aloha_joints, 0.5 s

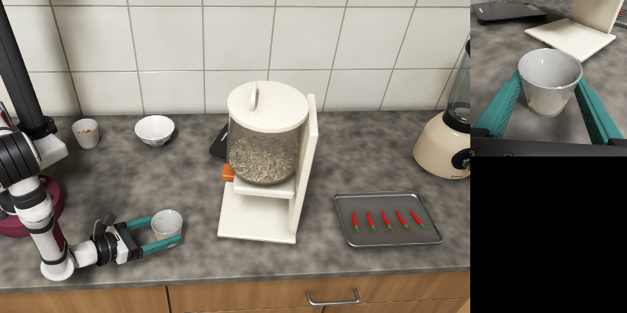R joints 10 65 123 -60 -88 -162, 323 178 40, 21 93 -29, 97 -22 0, 63. Camera 799 -169 808, -46 57 -68, 76 65 3
[0.179, 1.127, 2.149, -1.039, -1.530, -2.834, 0.79]

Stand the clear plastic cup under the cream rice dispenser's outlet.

[0.089, 1.032, 2.189, -0.949, -1.532, -2.775, 0.76]
